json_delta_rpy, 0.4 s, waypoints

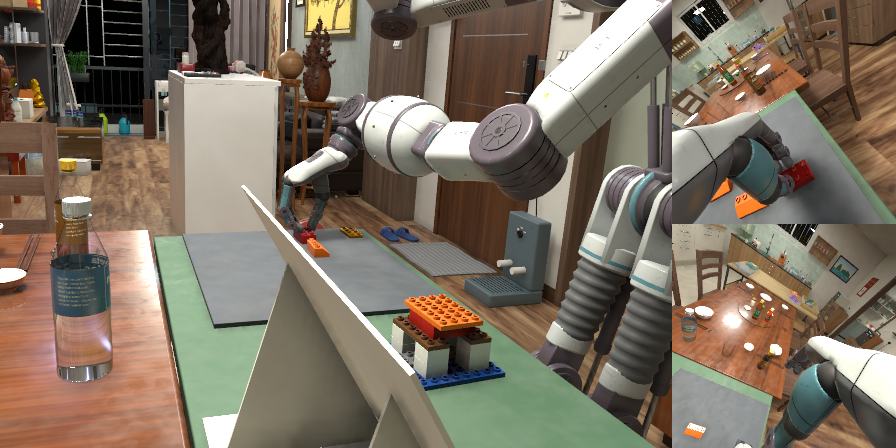R 640 -188 513, 0 0 -100, 100 0 0, 119, tips 21 -14 152, 30 130 154, 6 130 155. L 583 -257 49, -1 -1 -100, -98 -18 1, 12, tips 22 -42 153, 33 -74 154, 9 -74 155. Camera 779 1088 398, -19 -95 -25, -98 18 5

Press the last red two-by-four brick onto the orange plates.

{"right": {"position": {"x": -0.1, "y": 0.4, "z": 0.1}}, "left": {"position": {"x": -0.7, "y": 0.9, "z": -1.5}, "grip": 0.05, "thumb": {"thumb_x": -0.6, "thumb_y": -3.4, "thumb_z": -0.1}, "index": {"index_x": 0.0, "index_y": 3.0, "index_z": 0.0}, "middle": {"middle_x": 0.0, "middle_y": 4.5, "middle_z": 0.0}}}
